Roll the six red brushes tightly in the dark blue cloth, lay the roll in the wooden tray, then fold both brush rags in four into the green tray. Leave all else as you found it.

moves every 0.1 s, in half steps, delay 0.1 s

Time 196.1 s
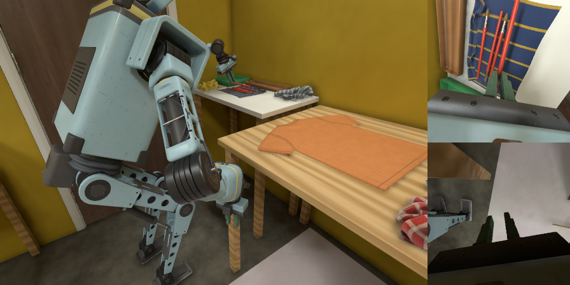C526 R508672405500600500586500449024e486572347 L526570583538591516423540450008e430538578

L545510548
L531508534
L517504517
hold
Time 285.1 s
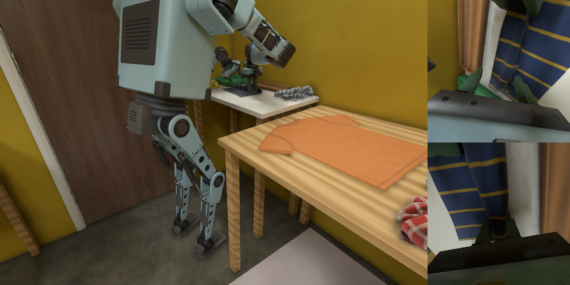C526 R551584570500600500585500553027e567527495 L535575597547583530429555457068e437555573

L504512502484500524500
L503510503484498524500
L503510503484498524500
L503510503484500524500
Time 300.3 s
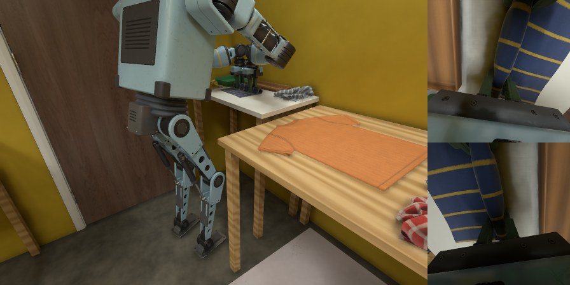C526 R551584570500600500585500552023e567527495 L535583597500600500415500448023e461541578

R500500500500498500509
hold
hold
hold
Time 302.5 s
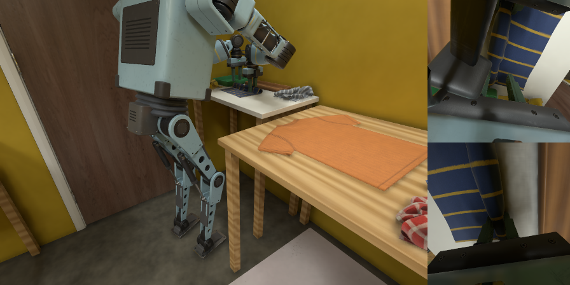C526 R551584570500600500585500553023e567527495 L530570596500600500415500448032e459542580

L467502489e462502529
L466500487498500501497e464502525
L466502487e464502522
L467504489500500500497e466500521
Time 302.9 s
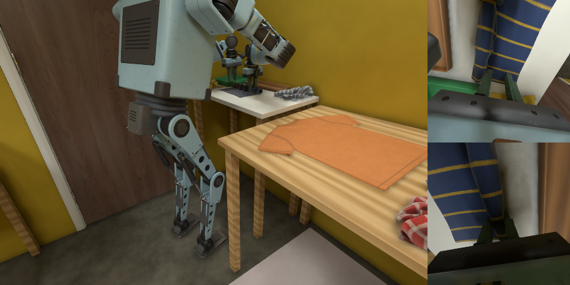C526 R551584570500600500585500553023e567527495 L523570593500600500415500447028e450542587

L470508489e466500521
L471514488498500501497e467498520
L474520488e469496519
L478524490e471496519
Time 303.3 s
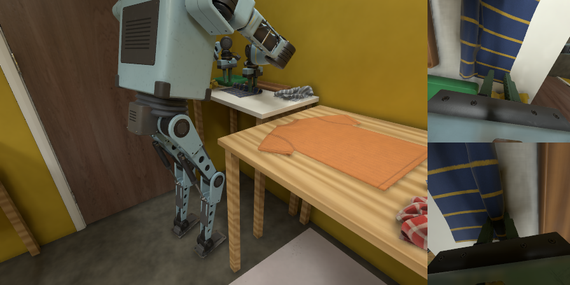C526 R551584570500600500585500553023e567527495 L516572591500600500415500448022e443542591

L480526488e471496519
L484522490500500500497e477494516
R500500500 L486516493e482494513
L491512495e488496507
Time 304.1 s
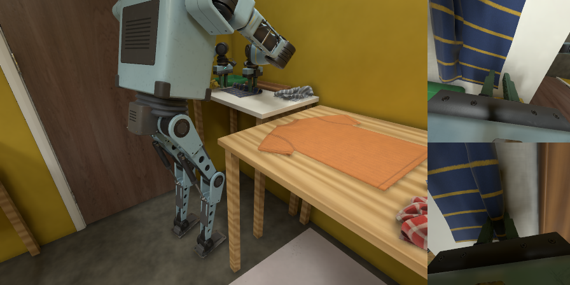C526 R551584570500600500585500553023e567527495 L510579588500600500415500447019e435541596

L500504500
L500506500e498494510
L502510499e497490513
L503512500500500500503e499492508
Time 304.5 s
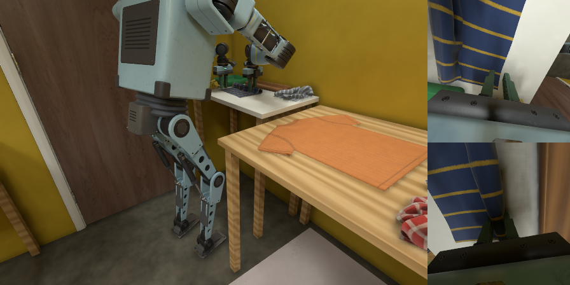C526 R551584570500600500585500553023e567527495 L510579588500600500415500448019e435540597

L504512502e498494504
L504512505
L504510505
L503508503
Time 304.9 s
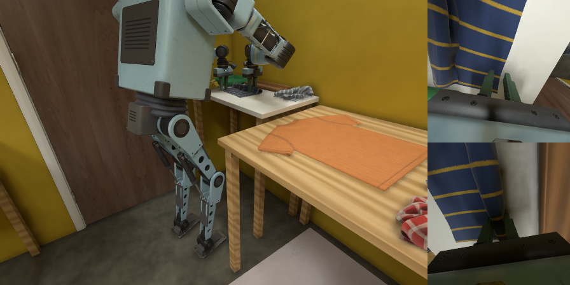C526 R551584570500600500585500553022e567527495 L510582587500600500415500448022e435540598

L503504503
hold
hold
hold
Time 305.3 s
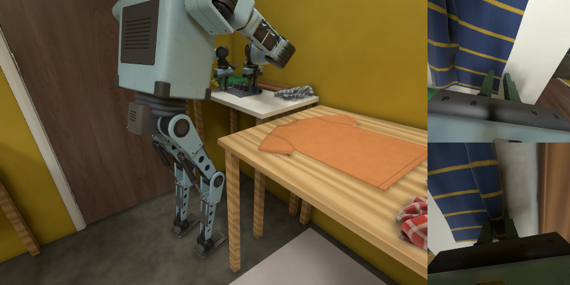C526 R551584570500600500585500553022e567527495 L511583587500600500415500448022e435540597

hold
L503504503
hold
hold
hold
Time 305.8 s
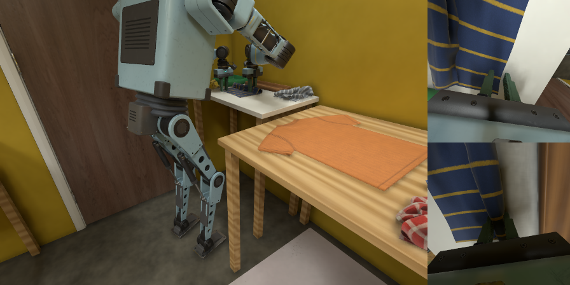C526 R551584570500600500585500553022e567527495 L511583587500600500415500448022e435540597

L503504503500500500495
L504504505
L504504505500500500495
L505504506
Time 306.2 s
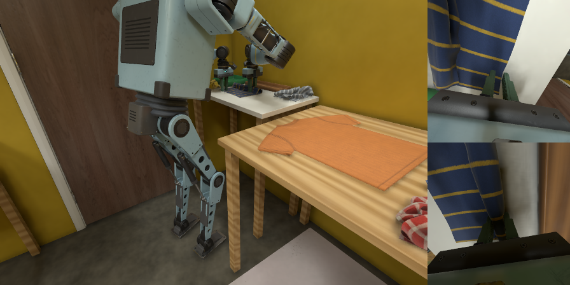C526 R551584570500600500585500553022e567527495 L511583587501600500415500448012e435540597

L508504506501500502496
L511504509
L509504508500500500497
L504504507
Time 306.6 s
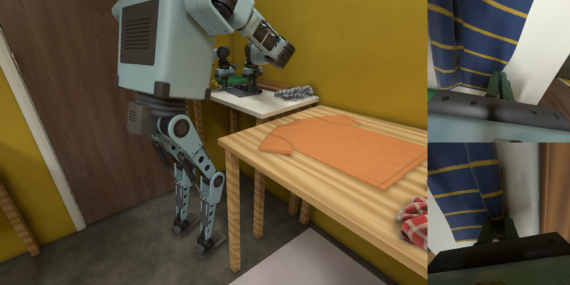C526 R551584570500600500585500553022e567527495 L513583588500600500415500448002e436539597

hold
hold
hold
L497504503501500502504
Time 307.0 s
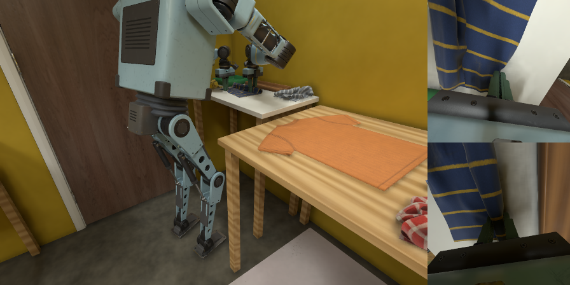C526 R551585570500600500585500553022e567527495 L513583588501600500415501448002e436539598

hold
hold
R500498500500500500497
R500498500500500500496
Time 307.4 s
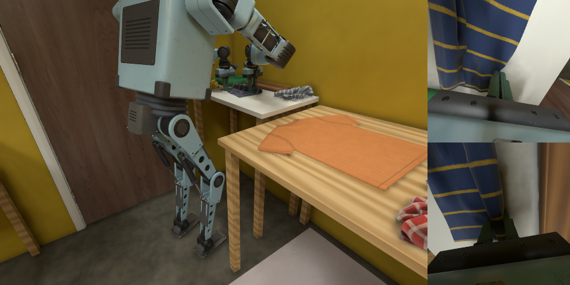C526 R551585570500600500585500553022e567527495 L513583589501600500415501448002e437539597

R501500502500500500509
hold
R498500501500502500509
R498498501500502500497
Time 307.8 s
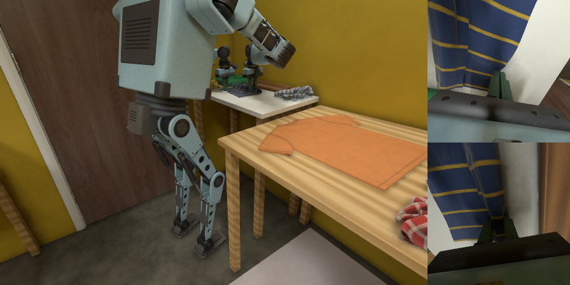C526 R551585570500600500585500553023e567527495 L513583589501600500415501448002e437539597

hold
hold
hold
hold
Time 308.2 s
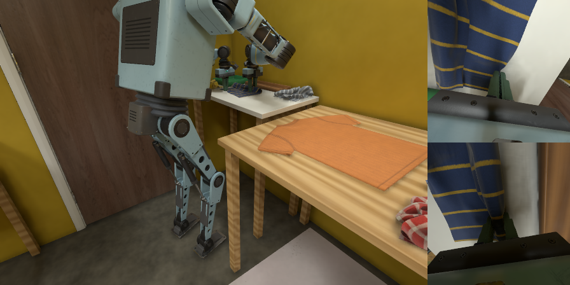C526 R551584570500600500585500552021e567527495 L513583589501600501415501448002e437539597

R500500500500500500496
R500500500500500500509 L497502503
L498498501
L500490503
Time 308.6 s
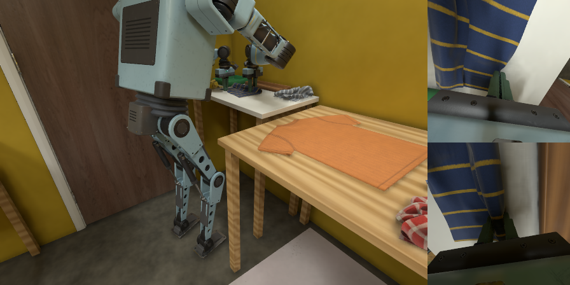C526 R551585570500600500585500552021e567527495 L513583589500600501415500448002e437539598

L503482503
L505476503502498496500
L508474506504498492500
L508474509507500489500
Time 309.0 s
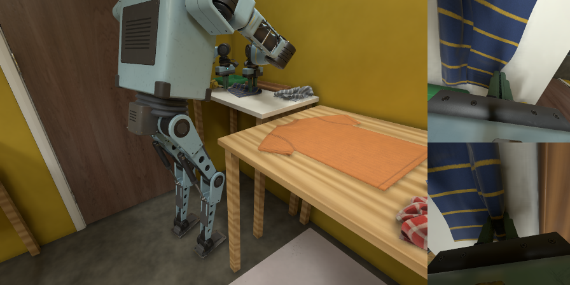C526 R551584570500600500585500552021e567527495 L514579588502600501415502447002e437538598

L507474512508500491500
L509476516506500492500
L510476518505500491500
L511476519506498492500
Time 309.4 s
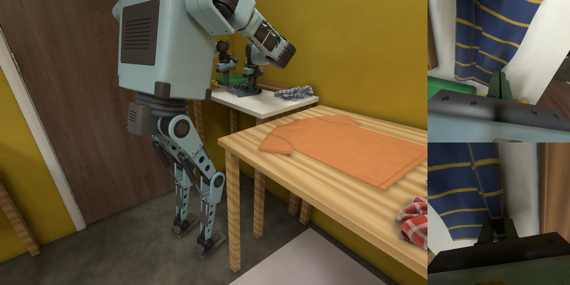C526 R551584569500600500585500552021e567527495 L516574589509599505415510448002e437537599

L512478524505498493500
L513478525505500493500
L509482526505498496500
L509486511502500496500
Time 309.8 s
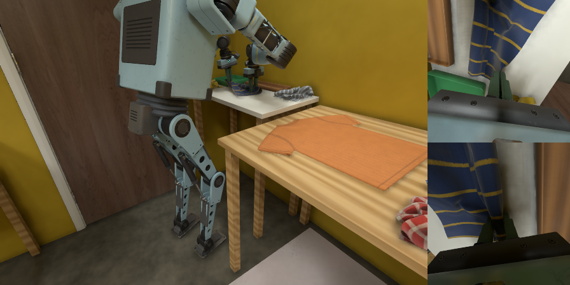C526 R552584570500600500585500552021e567526495 L520569592513599509416516448002e438535601

L516484510
L520486512
L522486510
L520488512
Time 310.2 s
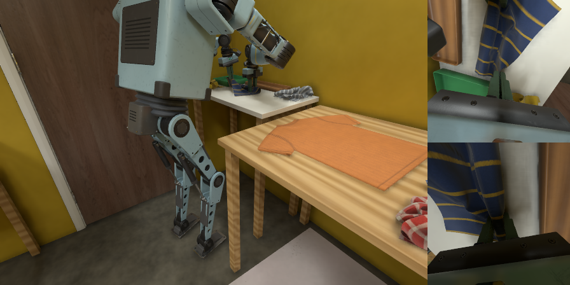C526 R551585570500600500585500552021e567527495 L524566595514598510416517448002e442533601

L520490512498500501500
L520492512497500503500
L520494512497500505500
L520496512497500505500
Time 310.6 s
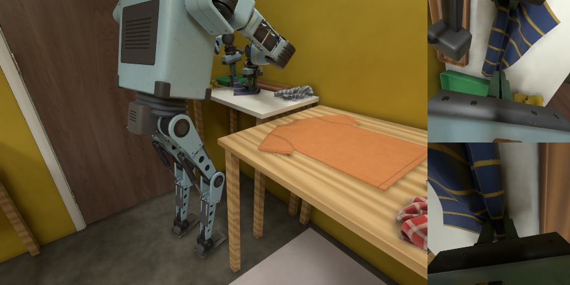C526 R551585570500600500585500552021e567527495 L528564597513599508416515448002e446531601

L520498512497500505500
L520498512497500505500
L520502512497500505500
L520504512497500505500
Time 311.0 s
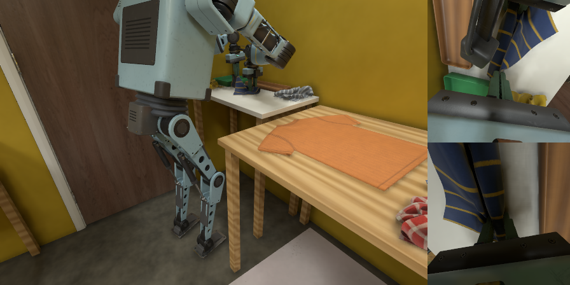C526 R551585570500600500585500552021e567527495 L532564600508600505415509448002e452528601

L520506512497500505500
L519506510498500504500
L515504508498500504500
L508502506
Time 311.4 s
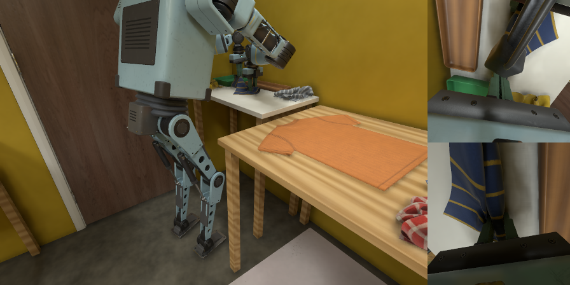C526 R551585570500600500585500552021e567527495 L536565602504600503415505448002e458525599

L505500503
L501500502
hold
hold
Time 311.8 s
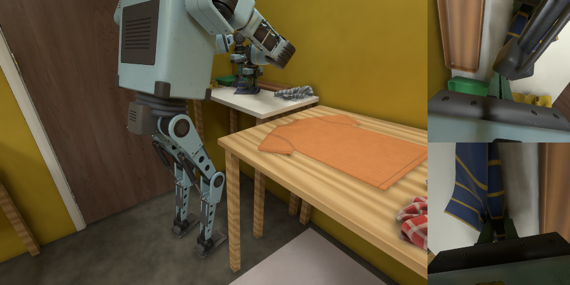C526 R551585570500600500585500552021e567527495 L537566603503600503415504448002e459524599

hold
L503502503498500501500
L507506505
L511510507498500501500
L514514507500500503500
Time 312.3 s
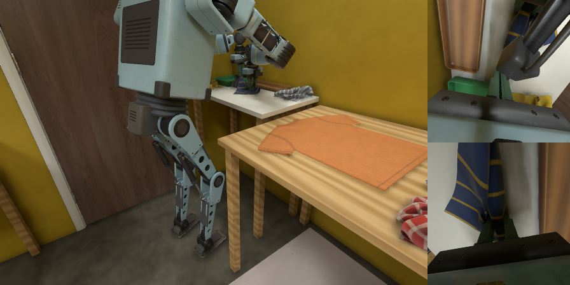C526 R551585570500600500585500552021e567527495 L538566603503600502415503448002e460524599

L514514507500500503500
L512514508498500501500
L512516508498500501500
L511518507
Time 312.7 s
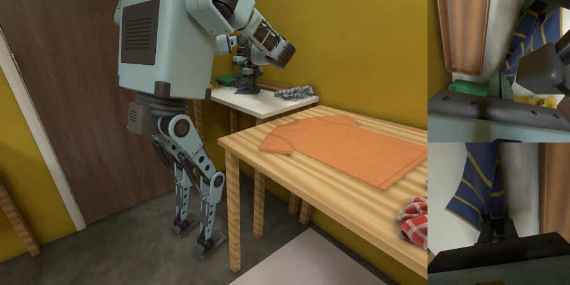C526 R551585570500600500585500552021e567527495 L541570605501600501415501448002e464522597

L508518506
L507520505
L507520505
L505522503
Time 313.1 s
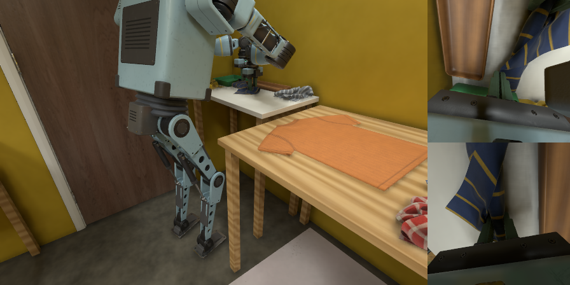C526 R551584570500600500585500552021e567527495 L543574606500600500415500448002e466522595

L503522500
L499522498
L500516500
L500512500
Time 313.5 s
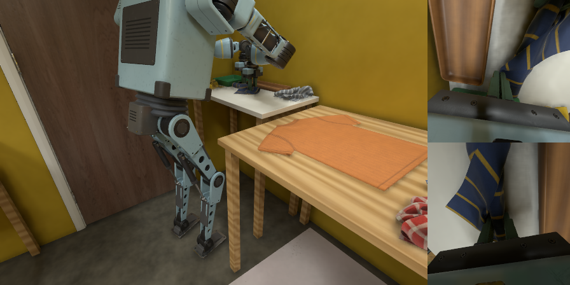C526 R551585570500600500585500552022e567527495 L543579607500600501415500448002e467523593

hold
hold
L500500500
hold
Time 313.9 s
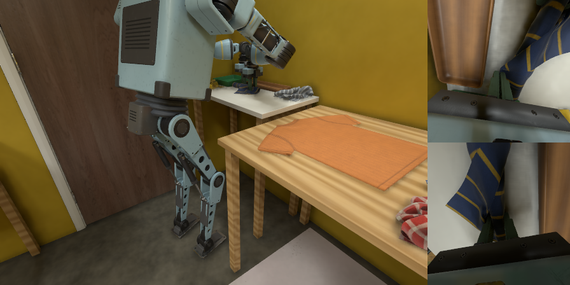C526 R551584570500600500585500552022e567527495 L543580607500600501415500448002e467523593

hold
R500500500500498500510
R500498500500498500503
R500496500500500500497
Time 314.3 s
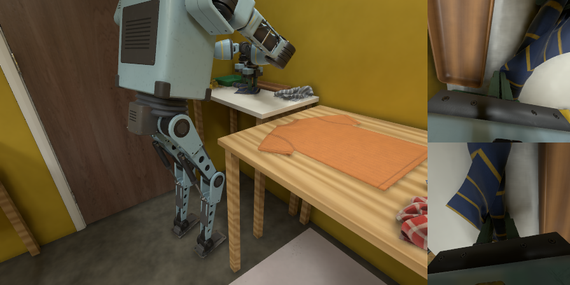C526 R551585570500600500585500553031e567527495 L543580607500600501415501448002e467523593

R500494500
R500488500500500500504
R500476500
R502468499
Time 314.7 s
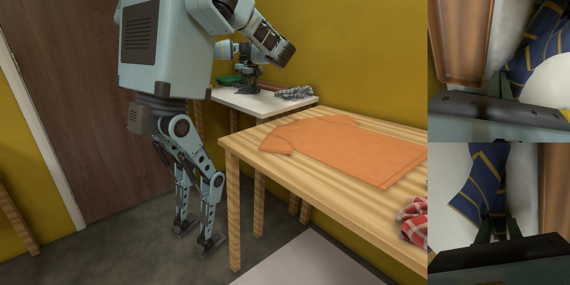C526 R551582570500600500585500553031e568526495 L543580607500600501415501448002e467523593

R502466499
R499468498
R494470500500504500500
R489474499500510500500
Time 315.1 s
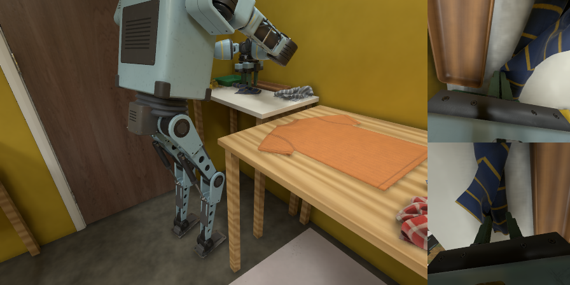C526 R551576570500600500585500553031e569524495 L543580607500600501415501448002e467523593

R479482500500522500500
R473490499500530500497
R470496499498534501500
R470498499498536501496
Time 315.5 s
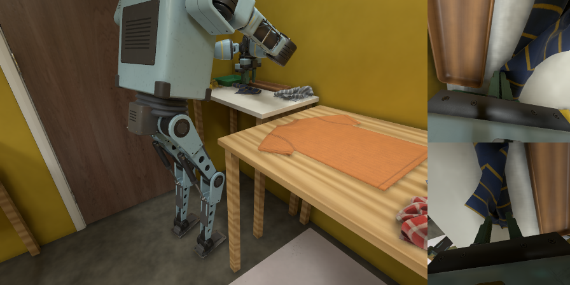C526 R547572569500600500592500539030e568525496 L543580607500600501415501448002e467523593

R469498500500536500500
R466500500500534500500
R469504500500532500500e485510507
R471508503500532500497
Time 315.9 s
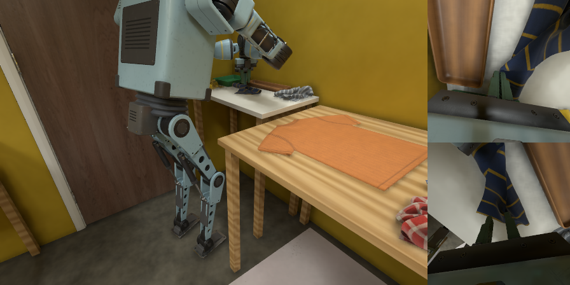C526 R540571569499600500599501513026e564528497 L543580607500600501415501448002e467523593

R470512504500532500496
R471516506500532500500
R472518508500530500500
R475518505500528500500
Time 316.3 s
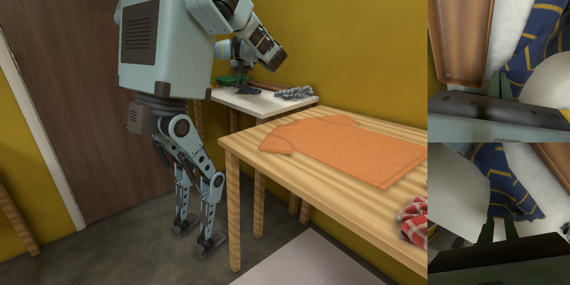C526 R533574571500600500599500485022e558532500 L543580607500600501415501448002e467523593

R480514504500524500500
R487508503500516500500
R491504502
R498502501500502500500
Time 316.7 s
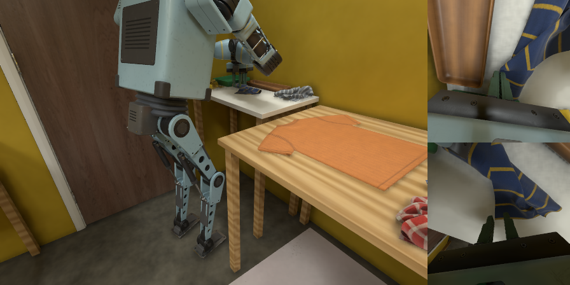C526 R529577571500600500596500471022e555534500 L543580607500600501415501448002e467523593

hold
hold
R500502500500502500500
R500508500500504500500
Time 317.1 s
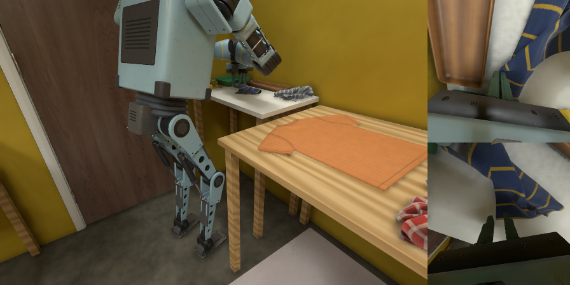C526 R529577571500600500595500470022e555534500 L543580607500600501415501448002e467523593

R501514502500508500500
R501518502500510500500
R501518502500512500500
R500518503500512500500
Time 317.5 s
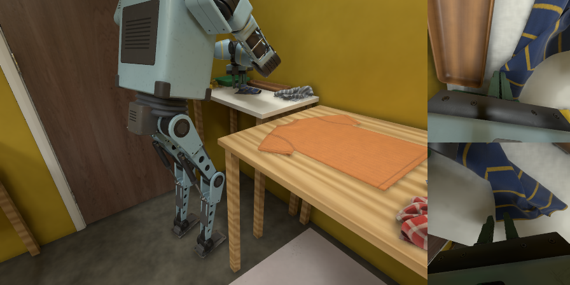C526 R529580572500600500593500464022e554536500 L543580607500600501415501448002e467523593

R500518503500512500500
R501518502500510500500
R501514502500508500500
R500510500500506500500
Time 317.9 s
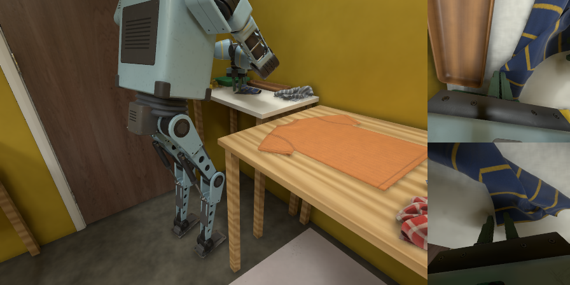C526 R529584572500600500590500457022e553537500 L543580607500600501415501448002e467523593

hold
R500502500
hold
hold
hold
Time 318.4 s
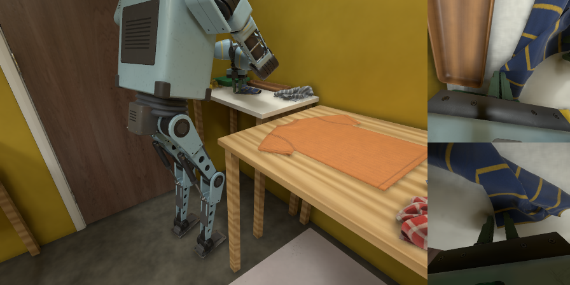C526 R529585572500600500589500455022e552537499 L543580606500600501415501448002e467523593

R500502500
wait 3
R500504500
hold
hold
R500504500501500502495
hold
hold
R500504500
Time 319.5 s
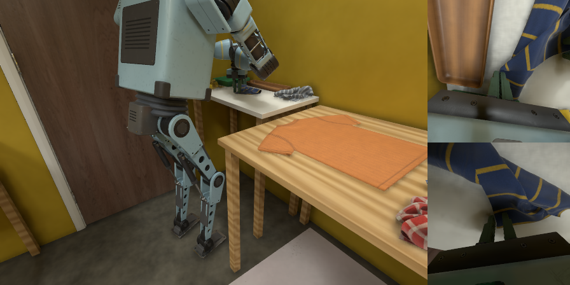C526 R529585572500600500589500454017e552537499 L543580606500600501415501448002e467523593

R500504500500500500494
R502504499
hold
hold
R502504499498500501497
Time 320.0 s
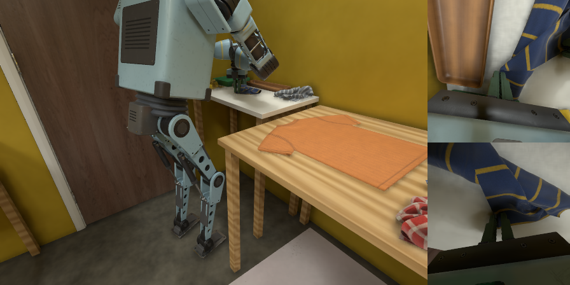C526 R529585572500600500589500455011e552537499 L543580606500600501415501448002e467523593

R503504497498500501504
R503504497500500500504
R503504497500500500504
R502504499500500500504
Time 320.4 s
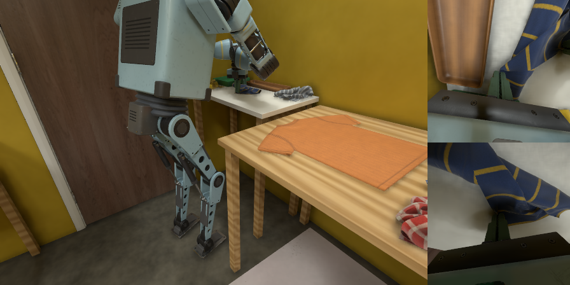C526 R530585572500600500589500455002e552537499 L543580607500600501415501448002e467523593

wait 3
R503498497
R503492497500496500500
R506482498500492500500
R507476496500488500500
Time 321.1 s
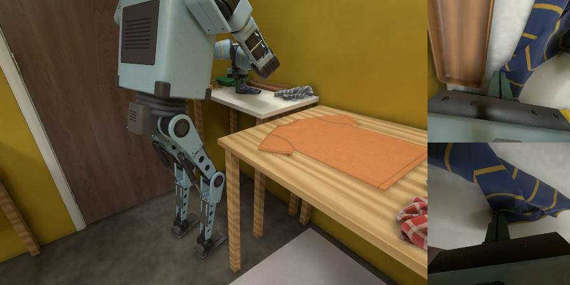C526 R530584571500600500590500456002e553537499 L543580607500600501415501448002e467523593

R509476495500484500500
R510478494500480500500
R515478493500478500500
R518480493500478500500
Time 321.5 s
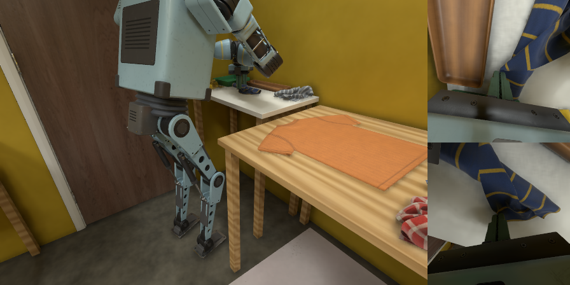C526 R533578570500600500596500470002e557534498 L543580607500600501415501448002e467523593

R519480495500478500500
R517480496500478500500
R518482493499478498500
R518484493499478498500
